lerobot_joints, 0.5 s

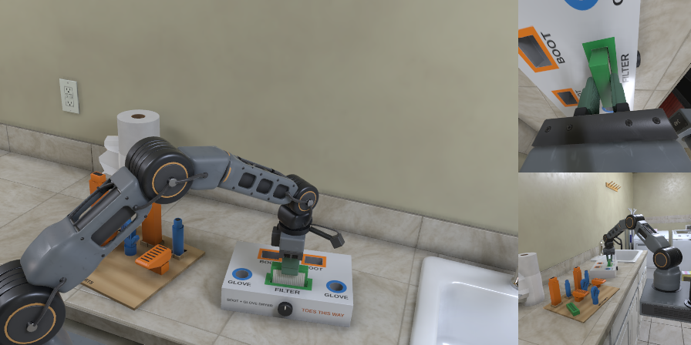R joints 36 45 73 0 62 41, 516 -331 110, 1 -1 -100, -98 -22 0, 21. Torso joints 574. Base. Camera -450 -578 809, 85 30 -42, 36 -93 6
{"j1.pos": 36.0, "j2.pos": 44.9, "j3.pos": 72.5, "j4.pos": -0.1, "j5.pos": 62.1, "j6.pos": 41.2, "grip.pos": 22, "t1.pos": 574.3, "forward.pos": 0.0, "left.pos": 0.0, "turn_left.pos": 0.0}

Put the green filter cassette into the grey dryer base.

{"j1.pos": 36.0, "j2.pos": 45.9, "j3.pos": 73.0, "j4.pos": -0.1, "j5.pos": 60.6, "j6.pos": 41.2, "grip.pos": 10, "t1.pos": 574.3, "forward.pos": 0.0, "left.pos": 0.0, "turn_left.pos": 0.0}
